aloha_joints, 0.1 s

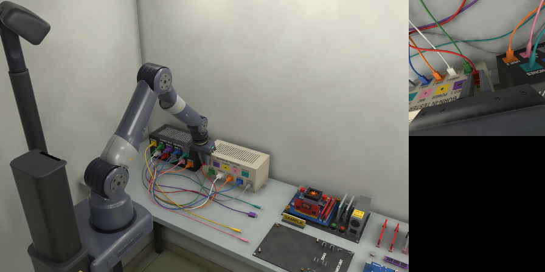R joints 6 48 87 3 31 -8, 583 -50 894, 25 0 -97, 0 100 0, 15. Torso joints 543. Base. Camera -653 -841 1825, 74 47 -48, 54 -84 -1
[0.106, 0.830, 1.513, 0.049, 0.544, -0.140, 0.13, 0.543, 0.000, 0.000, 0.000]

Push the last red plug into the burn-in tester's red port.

[0.108, 0.828, 1.521, 0.048, 0.536, -0.139, 0.00, 0.543, 0.000, 0.000, 0.000]
